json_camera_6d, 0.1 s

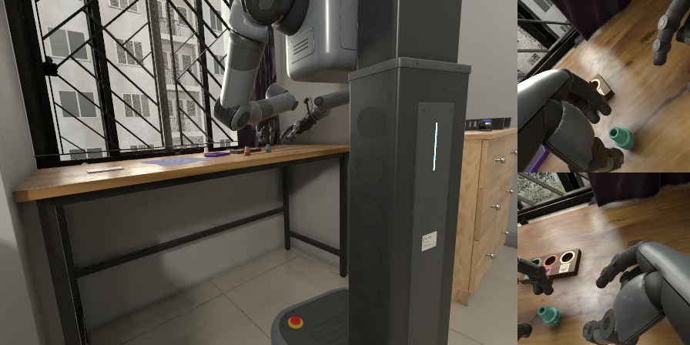R 135 -170 1199, -61 71 -34, -41 8 91, 28, tips 17 16 124, 26 77 125, 6 44 74, -13 40 66. L 41 -149 1139, 3 98 18, 51 14 -85, 44, tips 17 -17 124, 26 -77 125, 6 -77 125, -13 -40 67. Base. Camera 854, -5 -99 -16
{"right": {"position": [0.135, -0.170, 1.199], "rotation": [-0.675, -0.697, -0.244, -0.410, 0.079, 0.909], "gripper": 0.028, "thumb": [0.017, 0.016, 0.124], "index": [0.026, 0.077, 0.125], "middle": [0.006, 0.044, 0.074], "ring": [-0.013, 0.040, 0.066]}, "left": {"position": [0.041, -0.149, 1.139], "rotation": [0.861, -0.117, 0.496, 0.508, 0.141, -0.849], "gripper": 0.044, "thumb": [0.017, -0.017, 0.124], "index": [0.026, -0.077, 0.125], "middle": [0.006, -0.077, 0.125], "ring": [-0.013, -0.040, 0.067]}, "base": [0.000, 0.000, 0.000]}

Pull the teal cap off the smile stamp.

{"right": {"position": [0.135, -0.170, 1.199], "rotation": [-0.675, -0.697, -0.244, -0.410, 0.079, 0.909], "gripper": 0.029, "thumb": [0.018, 0.015, 0.124], "index": [0.026, 0.077, 0.125], "middle": [0.006, 0.044, 0.075], "ring": [-0.013, 0.041, 0.066]}, "left": {"position": [0.047, -0.130, 1.146], "rotation": [0.860, -0.118, 0.496, 0.509, 0.133, -0.851], "gripper": 0.045, "thumb": [0.017, -0.016, 0.124], "index": [0.027, -0.077, 0.125], "middle": [0.006, -0.077, 0.125], "ring": [-0.013, -0.040, 0.067]}, "base": [0.000, 0.000, 0.000]}
